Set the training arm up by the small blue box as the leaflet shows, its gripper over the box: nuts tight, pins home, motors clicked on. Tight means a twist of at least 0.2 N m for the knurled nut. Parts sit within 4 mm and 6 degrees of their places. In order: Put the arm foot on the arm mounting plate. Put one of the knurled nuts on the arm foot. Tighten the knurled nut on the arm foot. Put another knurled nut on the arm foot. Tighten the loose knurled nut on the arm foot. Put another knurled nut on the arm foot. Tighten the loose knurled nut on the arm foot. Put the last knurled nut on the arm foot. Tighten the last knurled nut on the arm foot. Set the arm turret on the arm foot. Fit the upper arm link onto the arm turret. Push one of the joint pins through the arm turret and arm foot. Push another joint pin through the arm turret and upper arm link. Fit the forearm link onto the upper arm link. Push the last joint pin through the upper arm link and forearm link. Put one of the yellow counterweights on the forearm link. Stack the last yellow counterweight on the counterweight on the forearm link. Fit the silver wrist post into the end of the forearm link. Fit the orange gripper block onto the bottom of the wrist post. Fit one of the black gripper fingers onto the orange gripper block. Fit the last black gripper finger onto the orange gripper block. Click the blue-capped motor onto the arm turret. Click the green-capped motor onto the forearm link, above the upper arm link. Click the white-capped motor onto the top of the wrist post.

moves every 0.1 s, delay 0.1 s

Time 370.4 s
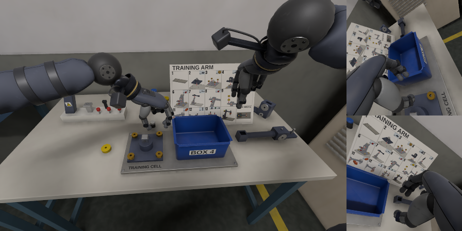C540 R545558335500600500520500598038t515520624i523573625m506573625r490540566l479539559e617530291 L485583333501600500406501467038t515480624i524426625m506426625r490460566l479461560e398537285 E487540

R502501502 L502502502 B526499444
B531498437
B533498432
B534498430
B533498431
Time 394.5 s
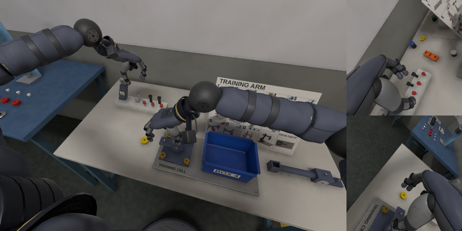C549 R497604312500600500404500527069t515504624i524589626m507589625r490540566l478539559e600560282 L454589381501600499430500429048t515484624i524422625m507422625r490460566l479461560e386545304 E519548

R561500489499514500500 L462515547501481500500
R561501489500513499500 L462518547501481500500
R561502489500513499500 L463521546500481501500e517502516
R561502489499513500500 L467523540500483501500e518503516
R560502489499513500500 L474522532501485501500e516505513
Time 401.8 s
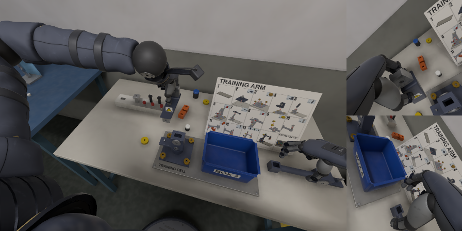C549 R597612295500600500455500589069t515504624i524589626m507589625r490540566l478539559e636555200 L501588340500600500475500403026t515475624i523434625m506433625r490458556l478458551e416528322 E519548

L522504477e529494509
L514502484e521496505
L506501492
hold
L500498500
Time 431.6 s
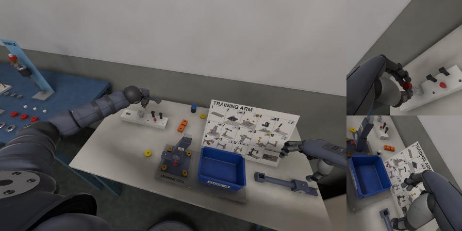C549 R597612295500600500456500590069t515504624i524589626m507589625r490540566l478539559e636554200 L461636385485596523479520404011t515468624i524441625m507442626r490457556l478458551e398590303 E519548

L519492441518514511500t501487496i499507498m499506498
L520498441519514510500m499507497
L520503441519514509500e490509480
L519508441519514508500
L519512442519514507500
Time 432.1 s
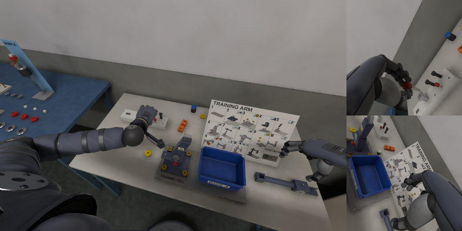C549 R597612295500600500456500590069t515504624i524589626m507589625r490540566l478539559e636554200 L472635355479577560450545426011t515467624i524441625m506442626r490457556l478458551e391595291 E519548

L519515443519513505500
L519519444520513504500e504522476
L519522445521514504500e507522478
L520526447521514503500e510523479
L520531449521514502500e515525481
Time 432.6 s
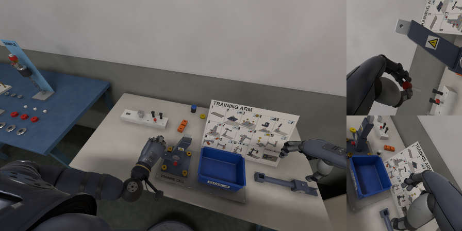C549 R597612295500600500456500590069t515504624i524589626m507589625r490540566l478539559e636554200 L483644326493547588431562462011t515467624i524441625m506442626r490457556l478458551e393607278 E519548

L520536453523515500500
L520539459523516499500
L519540470521515498500
L516538482518513497500
L511530492513509498500
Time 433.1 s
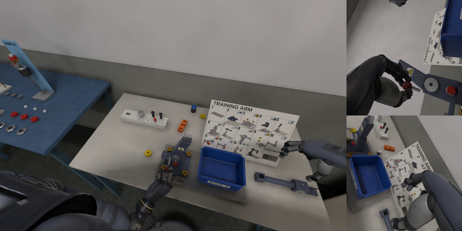C549 R597612295500600500456500590069t515504624i524589626m507589625r490540566l478539559e636554200 L494662307520508598429570508011t515467624i524441625m506442626r490457556l478458551e408621272 E519548

L507521499508506499500
L504511501504503499500
Lt501489497m500504499
Lt501491497i498506498
hold
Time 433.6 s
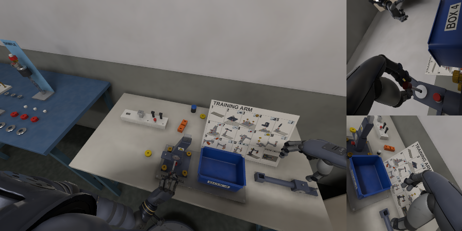C549 R597612295500600500456500590069t515504624i524589626m507589625r490540566l478539559e636554200 L497668306525500597431570518011t515467624i524441625m506442626r490457556l478458551e414624272 E519548

hold
hold
L499500501
L499501501
hold
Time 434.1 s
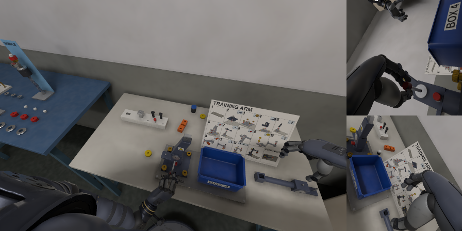C549 R597612295500600500456500590069t515504624i524589626m507589625r490540566l478539559e636554200 L496668307525500597431570518011t515468624i524441625m506442626r490457556l478458551e414624272 E519548

hold
hold
L502499504504500499500
L503499508507500498500
L503499508
L503500507502500499500
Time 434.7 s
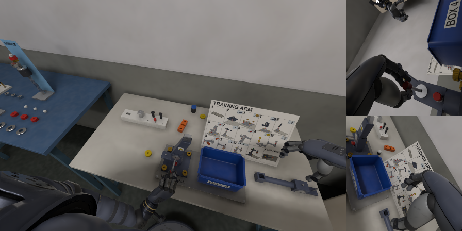C549 R597612295500600500456500590069t515504624i524589626m507589625r490540566l478539559e636554200 L497667309525494597432570522011t515468624i524441625m506442626r490457556l478458551e417625273 E519548

L502500507
L501500506
L501500504t500491498
hold
hold
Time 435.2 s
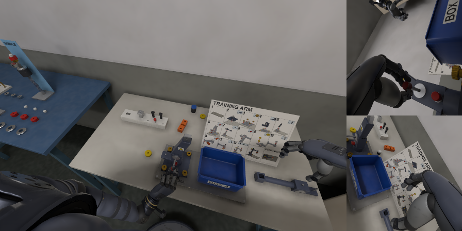C549 R597612295500600500456500590069t515504624i524589626m507589625r490540566l478539559e636554200 L498667312525493597432570523011t515468624i524441625m506442626r490457556l478458551e418625274 E519548

hold
hold
hold
L500499499
hold
hold
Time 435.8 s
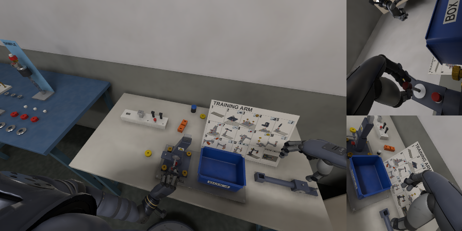C549 R597612295500600500456500590069t515504624i524589626m507589625r490540566l478539559e636554200 L498667311525493597432570523011t515468624i524441625m506442626r490457556l478458551e418625274 E519548

hold
L502500507
L504500514
L505500518
L504500517
L504499515
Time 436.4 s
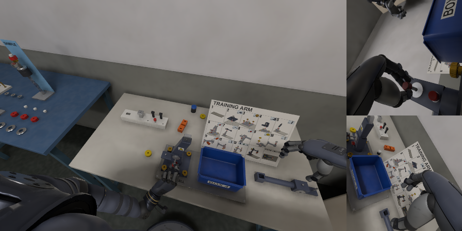C549 R597612295500600500456500590069t515504624i524589626m507589625r490540566l478539559e636554200 L500667317525493597432570523011t515468624i524441625m506442626r490457556l478458551e420625277 E519548

L504499512
L503500509
L502500507t501489497m500505497
L501499504t501487496i499506498
Li499507498m500506497
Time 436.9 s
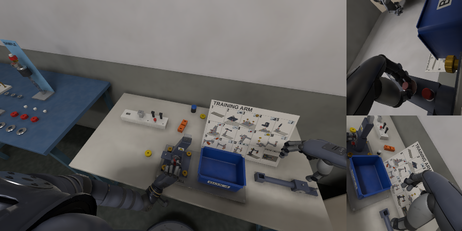C549 R597612295500600500456500590069t515504624i524589626m507589625r490540566l478539559e636554200 L501667322525493597432570523011t515468624i524441625m506442626r490457556l478458551e422625278 E519548

hold
hold
Lt500493499i499503499m500503499
Lt500499500i500499500m499500500
Lt500502500i500498500m500498500
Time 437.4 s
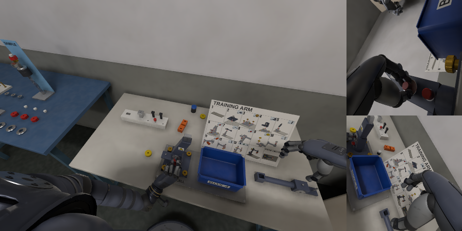C549 R597612295500600500456500590069t515504624i524589626m507589625r490540566l478539559e636554200 L501667322525493597432570522012t515468625i524441626m506442626r490457556l478458551e421625279 E519548

Lt500503500i500497500m500497500
Lt500504500i500496500m500496500
L500500503t500506500i500494500m500492500r500501502l500501501
Lt500507500r500503503l501503503
Lt501507501r500502506l500501504
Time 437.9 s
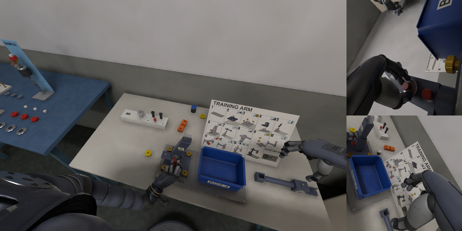C549 R597612295500600500456500590069t515504624i524589626m507589625r490540566l478539559e636554200 L501667323525493597432570523024t515473624i524434626m506434626r490459557l478459552e422625279 E519548

Lt501503501r500501504l501502505
Lr500500503l501501506
L499500497r500500502
L497500490t500499500r500500502l500500503
L496500485t500498500r500500502
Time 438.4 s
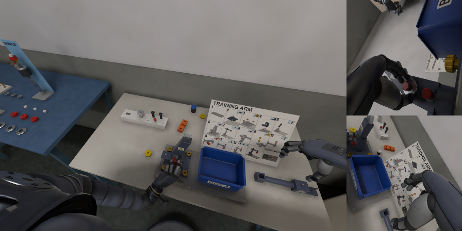C549 R597612295500600500456500590069t515504624i524589626m507589625r490540566l478539559e636554200 L501667321525493597432570523028t515476625i524433626m506433626r490460563l479461559e421625278 E519548

L496500485t500497500r500500502
L497500489r500500502
Lr500500502
hold
Lt500494500i500505500m501505500
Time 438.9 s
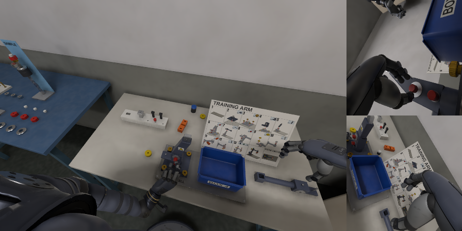C549 R597612295500600500456500590069t515504624i524589626m507589625r490540566l478539559e636554200 L499667317525493597432570523025t515473625i524433626m506433626r490460566l478461559e419625276 E519548

Lt500493500i500506500m501506500
Li500506500m500506500
Lt499494499i500506499m500507499
Lt499494499i500506499m500506499
Lt500494500i500505500m500506500
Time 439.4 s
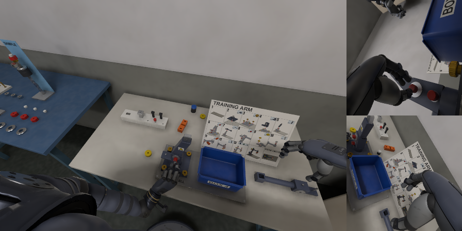C549 R597612295500600500456500590069t515504624i524589626m507589625r490540566l478539559e636554200 L500667317525493597432570523007t515464624i524442625m507442625r490460566l478461559e420625276 E519548

Lt500496500i500504500m500505500
Lt500496500i500504500m500505500
Lt500497500i500504500m500502500
L501500503t500495499i499502500m500502499
L502500507t501490497i498504499m499505498r500500497l501499498
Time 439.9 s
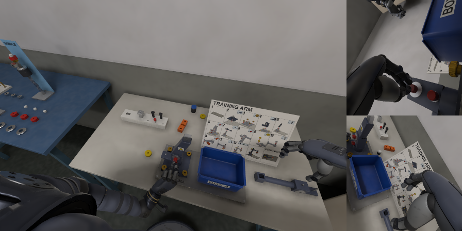C549 R597612295500600500456500590069t515504624i524589626m507589625r490540566l478539559e636554200 L500667317525493597432570523000t515459625i524448625m507448625r490460566l478461559e420625276 E519548

L502500508t501486495i498506498m499507497
L501500507t501491497i499504498m499505498r500500497l501499497
L501499504t501497499i500502499m500502499r500500497l500500498
Lt501493497i499503498m500504498r500500497l500500498
Lt502489496i499506498m500506497r500500497l500500498
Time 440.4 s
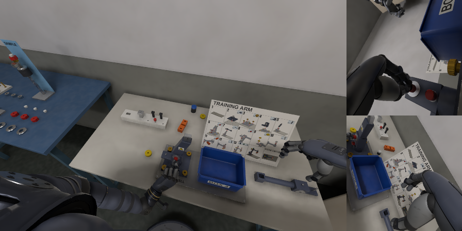C549 R597612295500600500456500590069t515504624i524589626m507589625r490540566l478539559e636554201 L500667319525493597432570523000t515457624i523448625m506449625r490460561l479460556e421625278 E519548

Lr500500497l500499498
L500499501l500499498
L497499491r500499498l500499498
L494500478t501493497i499503499m499503499r500499497l500499498
L493501473t500499499i499501500m499501500r500499498l500499498
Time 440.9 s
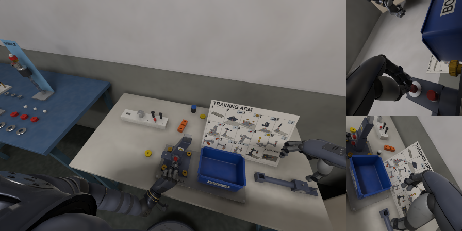C549 R597612295500600500456500590069t515504624i524589626m507589625r490540566l478539559e636554200 L499667314525493597432570523000t515456624i524449625m506449625r490459558l478459553e419625275 E519548

L493500476r499499500l501500500
L495499487r499499502l501501501
L499500496t501497499i500501499r500500503l501501502
Ll500501502
hold
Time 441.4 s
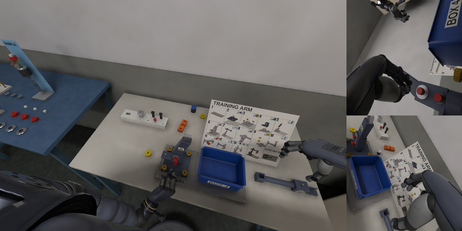C549 R597612295500600500456500590069t515504624i524589626m507589625r490540566l478539559e636554200 L497667308525493597432570523000t515458624i524448625m505449625r490459559l479459554e417625272 E519548

R501500500t500504500i500498500m499496500 Lm501501499r500500501
R509501502500505500500t500512500i500490500m499489500 Li499502500
R520504504500511500500t500511500i500490500
R530515506500515500500t500504500i500499500m500498500 Lm500502499
R536527508500516500500t501514498i499494499m500493498r500500498l501501498 L500500500t501496499
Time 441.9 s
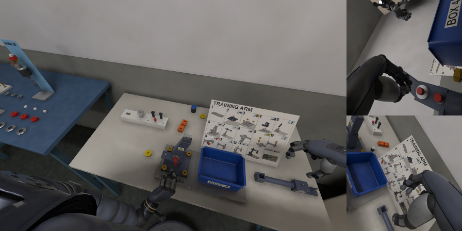C549 R605615297500600500469500595050t515514624i524580626m506580625r490540566l478539559e636554199 L498667308525493597432570523000t515457624i523448626m506449625r490459560l478460554e417625273 E519548

R539535509500516500500t500501500i500497500m500498500r499500500l501500500 Li500502499
R539540508500515500500t501512499i499491499m500492499r500500499l500500499
R536544508500514500500t500495501i501500500m500501501r500500501l500500501
R534546508500513500500i500501500l500500501
R532549507501513499500
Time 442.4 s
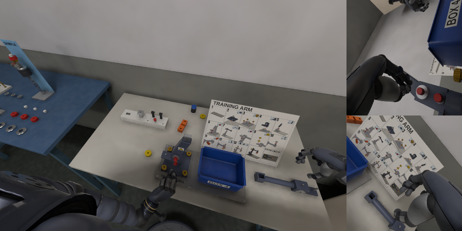C549 R625637302499600499496501600042t515519624i524576625m506576625r490540565l479539559e637559204 L497667308525493597432570523000t516457624i524448625m506449625r490459560l478460554e417625273 E519548

R530550506501512499500m500502500
R527551506500511499500i500501500
R524551506500511499500
R518548504501510500500
R513542503501508500500
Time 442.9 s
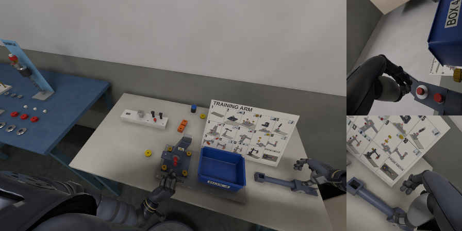C549 R639665305499600500517500599047t515516625i524578625m506578625r490540566l479539560e635570215 L497667308525493597432570523000t516457624i524448625m506449625r490459560l478460554e417625272 E519548

R509532502500505499500e495517515
R505522502500503499500e496512511
R502510502e498507505
R500503500e499503500
Re500500499
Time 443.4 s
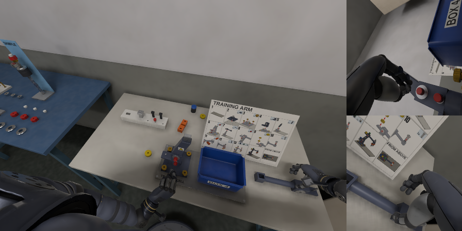C549 R641675305500600500522500597047t515516625i524578625m506578625r490540566l479539560e634576220 L497667308525493597432570523000t516457624i524448625m506449625r490459560l478460554e417625272 E519548

hold
hold
R500500500500501500500
R500500500
R501506500
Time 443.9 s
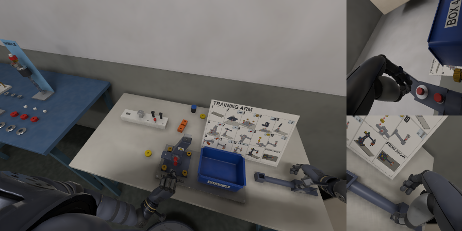C549 R641675305500600500523500597047t515516625i524578625m506578625r490540566l479539560e634576220 L497667308525493597432570523000t516457624i524448625m506449625r490459560l478460554e417625272 E519548

R502516500
R501525499
R501529500
R500527500
R500520500
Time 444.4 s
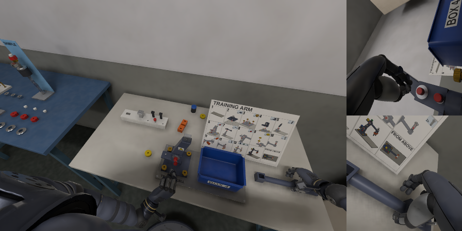C549 R642687305499600500523500597047t515516625i524578625m506578625r490540566l479539560e630584225 L497667308525493597432570523000t516457624i524448625m506449625r490459560l478460554e417625272 E519548

R500512500
hold
R500501500
hold
Rt500506500i500495500m500495500
hold
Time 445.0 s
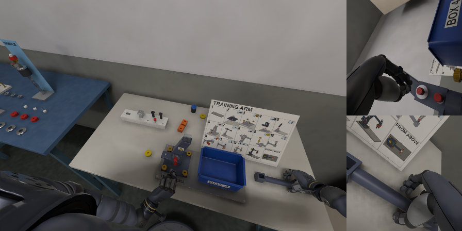C549 R642691305500600500523500597047t515516625i524578625m506578625r490540566l479539560e629586226 L497667308525493597432570523000t516457624i524448625m506449625r490459560l478460554e417625273 E519548

Rt500506500i500495500m500495500
Rt500505500i500495500m500495500
Rt500505500i500495500m500495500
Rt500505500i500495500m500495500
Rt500505500i500495500m500495500
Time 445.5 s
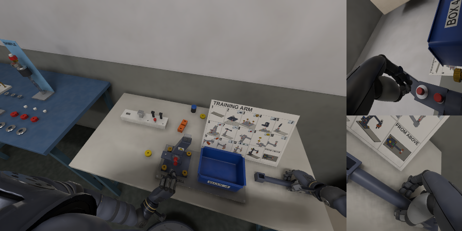C549 R642691305500600500523500597030t515524625i524569625m506569625r490540566l479539560e629586226 L497667308525493597432570523000t516457624i524448625m506449625r490459560l478460554e417625272 E519548

Rt500500499i500495500m500495500
Ri500495500m500495500
Rt500503499i500499500m501500500
Rt501513498i499496499m500497499r500500499l500500499
Rt502523494i499493497m500494496r500500497l500500497
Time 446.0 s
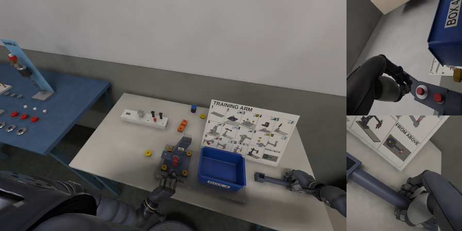C549 R642691305500600500523500597025t515525624i524565626m506565625r490540566l479539560e629586226 L497667308525493597432570523000t516457624i524448625m506449625r490459560l478460554e417625272 E519548

Rt502527491i498489496m499489495l501500497
Rt502525492i499488496r500500497
Rr500500497l501501497
hold
Rr500500497
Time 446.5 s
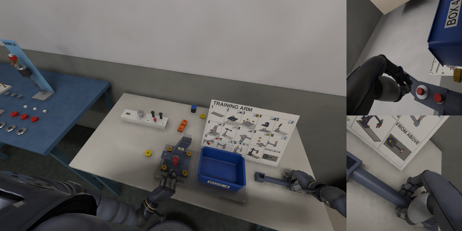C549 R642691305500600500523500597022t515528624i524565625m506565625r490540561l479539555e629586226 L497667308525493597432570523000t516457624i524448625m506449625r490459560l478460554e417625272 E519548

Rr500500497l500500498
hold
hold
Ri498488496r499501498l500501498
R500499501
hold
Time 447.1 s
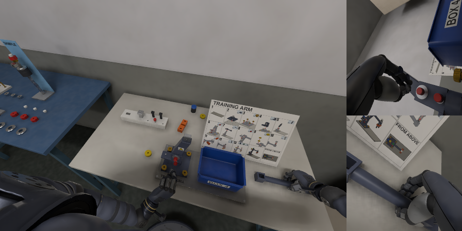C549 R642691305500600500523500597022t515528624i524565625m506565625r490541557l479541552e629586227 L497667308525493597432570523000t516457624i524448625m506449625r490459560l478460554e417625273 E519548

hold
Rr500502499l500501500
hold
R499497500
R498489498500498500500
R496478496500495500500
R489466492501490500500
R481458488501485500500
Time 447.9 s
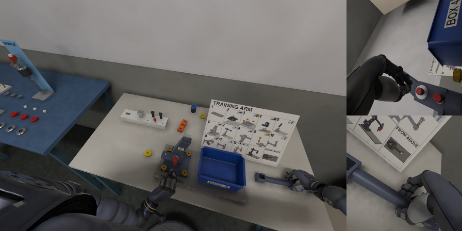C549 R640685304500600500518500598022t515528624i524565625m506565625r490543556l478542551e632579223 L497667308525493597432570523000t516457624i524448625m506449625r490459560l478460554e417625272 E519548

R479461487500483500500
R480468489499484500500
R481472491499486500500e504473494
R476470491500484501500e503487479
R467462490500477501500
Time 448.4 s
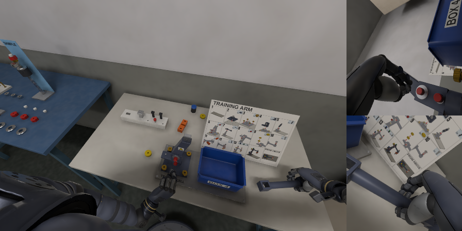C549 R631668298501600500489500599022t515528624i524565625m506565625r490543556l478542551e636563217 L497667308525493597432570523000t516457624i524448625m506449625r490459560l478460554e417625272 E519548

R460454491500472500500
R455451494500470500500
R453454496500470501500
R452458499500469501500
R452460501500468501500
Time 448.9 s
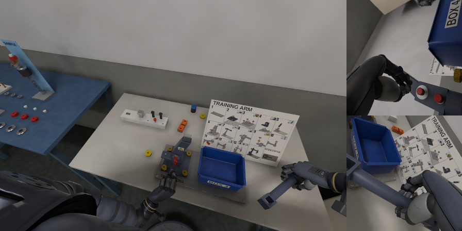C549 R608645294500600500440500580022t515528624i524565625m506565625r490543556l478542551e637558209 L497667308525493597432570523000t516457624i524448625m506449625r490459560l478460554e417625272 E519548

R450461503500468500500
R449463505499467500500e501494531
R448465507499467500500e499494541
R448468509499467500500e496495548
R449471511499467501500e492495554
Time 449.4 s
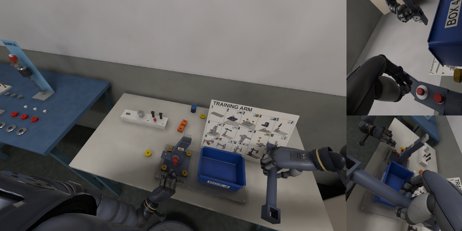C549 R578625296501600500403500525022t515528624i524565625m506565625r490543556l478542551e636556226 L497667308525493597432570523000t516457624i524448625m506449625r490459560l478460554e417625272 E519548

R450472513500467501500e487495558
R451475514500467500500e481496561
R452478515500468500500e475494562
R453480518500468500500
R455483520500468500500
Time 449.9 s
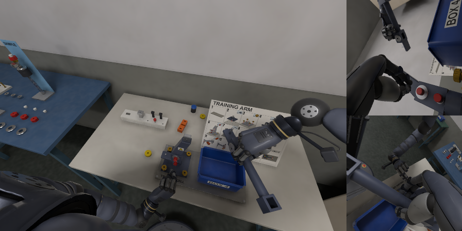C549 R552613304500600500407500463022t515528624i524565625m506565625r490543556l478542551e624553259 L497667308525493597432570523000t516457624i524448625m506449625r490459560l478460554e417625272 E519548

R457487522500467500500
R460491523500467500500e449498553
R463495526500468500500e444497548
R468499528500469500500e442500540
R475504528500471500500e442499533
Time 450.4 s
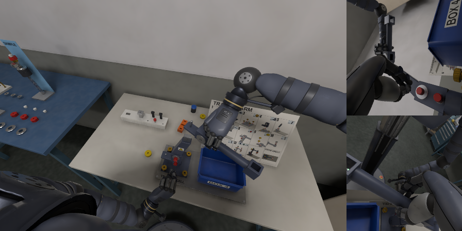C549 R532609316500600500441499419022t515528624i524565625m506565625r490543556l478542551e595553286 L497667308525493597432570523000t516457624i524448625m506449625r490459560l478460554e417625272 E519548

R482506525501475500500t504524492e448498525
R489506519501482499500e460501516
R495504512501489499500e476503508
R499501505501495500500e489500504
hold
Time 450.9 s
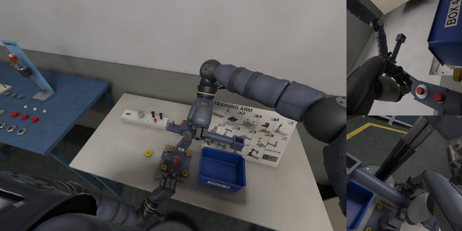C549 R525613327500600499473499404022t516528624i524565625m506565625r490543556l478542551e577554293 L497667308525493597432570523000t516457624i524448625m506449625r490459560l478460554e417625272 E519548

hold
hold
hold
hold
R500499499
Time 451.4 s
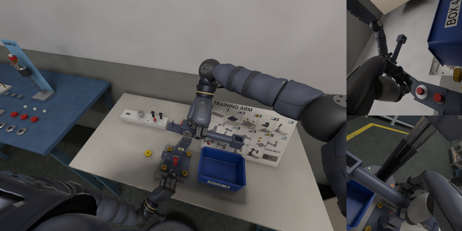C549 R525613327500600500474500404022t516528624i524565625m506565625r490543556l478542551e577554293 L497667308525493597432570523000t516457624i524448625m506449625r490459560l478460554e417625272 E519548

hold
hold
hold
R500503499500498498500t502527490i498486495m500488495
R499509499501497496500t502529489i498485495m500487495
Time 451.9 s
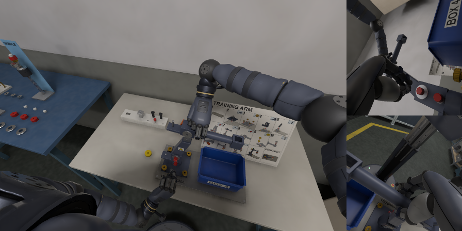C549 R525615327501600500475500403022t516528624i524565625m506565625r490543556l478542551e576554294 L497667308525493597432570523000t516457624i524448625m506449625r490459560l478460554e417625272 E519548

R499510499t502530489
R499507499500499499500
R500505499
R500504499m499486494
Rt503529489
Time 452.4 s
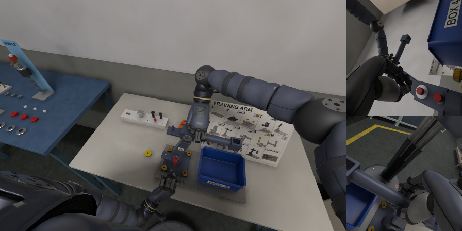C549 R525619327503600500477501403021t516528624i524565625m507565625r490543556l478542551e575557294 L497667308525493597432570523000t516457624i524448625m506449625r490459560l478460554e417625272 E519548

hold
hold
hold
R501504499
R500511499
